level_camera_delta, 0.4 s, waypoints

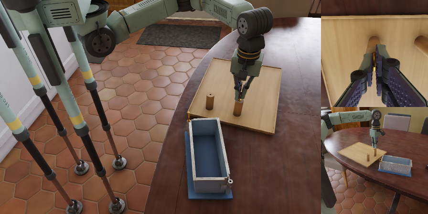R 225 564 628, 1 100 0, -92 0 40, 3. Base. Camera 1431, -5 69 72, 100 7 0

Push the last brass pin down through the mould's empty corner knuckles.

R498417493500499500497
